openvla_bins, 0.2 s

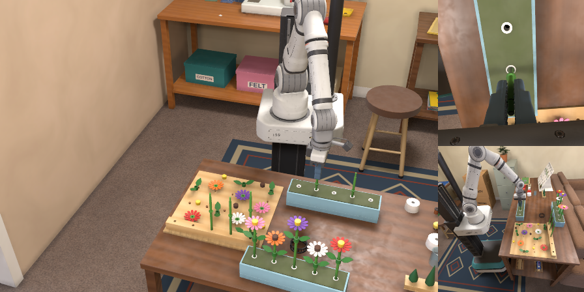R 340 97 1815, 3 81 59, -33 56 -76, 7. Base. Camera 1279, -3 -81 -58

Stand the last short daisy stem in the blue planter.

128 128 128 128 128 128 51 128 128 128
